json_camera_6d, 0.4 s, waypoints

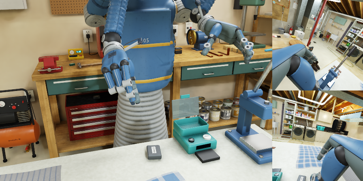R -9 27 866, 36 93 -8, -16 -2 -99, 39, tips 27 30 198, 27 120 200, 11 70 120, -18 64 107. L 400 -170 1046, -21 83 -51, -96 -9 25, 154, tips 26 17 196, 37 -167 199, 7 -168 200, -22 -169 194. Camera 537, -3 -93 -36
{"right": {"position": [-0.009, 0.027, 0.866], "rotation": [0.920, -0.364, -0.144, -0.163, -0.023, -0.986], "gripper": 0.039, "thumb": [0.027, 0.030, 0.198], "index": [0.027, 0.120, 0.200], "middle": [0.011, 0.070, 0.120], "ring": [-0.018, 0.064, 0.107]}, "left": {"position": [0.400, -0.170, 1.046], "rotation": [-0.166, -0.548, -0.820, -0.964, -0.086, 0.253], "gripper": 0.154, "thumb": [0.026, 0.017, 0.196], "index": [0.037, -0.167, 0.199], "middle": [0.007, -0.168, 0.200], "ring": [-0.022, -0.169, 0.194]}}

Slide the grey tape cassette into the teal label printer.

{"right": {"position": [0.039, 0.111, 0.861], "rotation": [0.990, -0.139, 0.003, 0.014, 0.076, -0.997], "gripper": 0.039, "thumb": [0.027, 0.030, 0.198], "index": [0.027, 0.120, 0.200], "middle": [0.011, 0.070, 0.120], "ring": [-0.018, 0.065, 0.107]}, "left": {"position": [0.400, -0.170, 1.046], "rotation": [-0.168, -0.549, -0.819, -0.963, -0.086, 0.255], "gripper": 0.154, "thumb": [0.026, 0.017, 0.196], "index": [0.037, -0.167, 0.199], "middle": [0.007, -0.168, 0.200], "ring": [-0.022, -0.169, 0.194]}}
